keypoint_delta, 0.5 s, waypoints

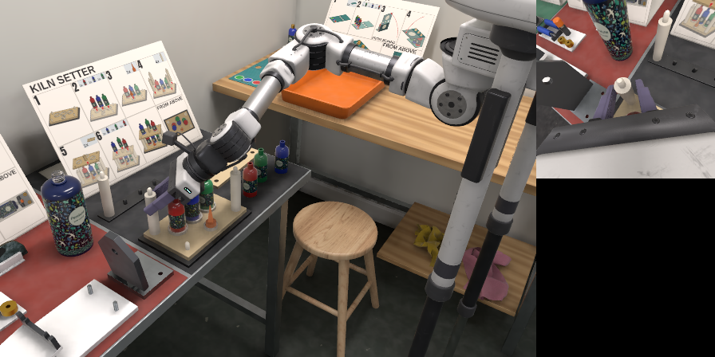R -233 661 860, -76 64 -10, -12 1 99, 35. Camera 1564, 1 57 82, 100 -3 0

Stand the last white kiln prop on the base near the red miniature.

R514454510502500490499500511
